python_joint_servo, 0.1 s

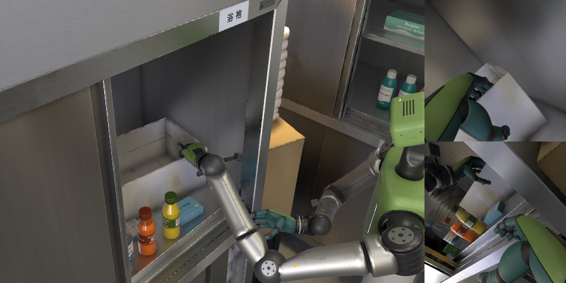R joints 28 15 -72 122 -45 -70 153, 456 107 1065, 58 81 -3, 81 -58 0, 77, tips 15 1 124, 21 93 125, 4 93 125, -13 93 122, -28 95 107. L joints 70 15 -42 75 65 -59 -8, 707 -19 1173, 28 -35 -89, -58 68 -45, 60, tips 15 -9 124, 21 -86 126, 4 -84 126, -13 -84 121, -27 -87 109. Camera 312 1168 2151, 22 -79 -58, -95 -30 3
right.servo_j([0.487, 0.262, -1.250, 2.136, -0.783, -1.217, 2.671])
right.gripper.move(0.077)
right.move_thumb(0.015, 0.001, 0.124)
right.move_index(0.021, 0.093, 0.125)
right.move_middle(0.004, 0.093, 0.125)
right.move_ring(-0.013, 0.093, 0.122)
right.move_little(-0.028, 0.095, 0.107)
left.servo_j([1.219, 0.267, -0.738, 1.307, 1.129, -1.023, -0.145])
left.gripper.move(0.060)
left.move_thumb(0.015, -0.009, 0.124)
left.move_index(0.021, -0.086, 0.126)
left.move_middle(0.004, -0.084, 0.126)
left.move_ring(-0.013, -0.084, 0.121)
left.move_little(-0.027, -0.087, 0.109)

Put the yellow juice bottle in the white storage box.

right.move_thumb(0.015, 0.000, 0.124)
right.move_middle(0.005, 0.093, 0.125)
right.move_little(-0.028, 0.095, 0.108)
left.servo_j([1.219, 0.267, -0.738, 1.305, 1.132, -1.023, -0.152])
left.gripper.move(0.058)
left.move_index(0.022, -0.082, 0.125)
left.move_little(-0.027, -0.086, 0.109)
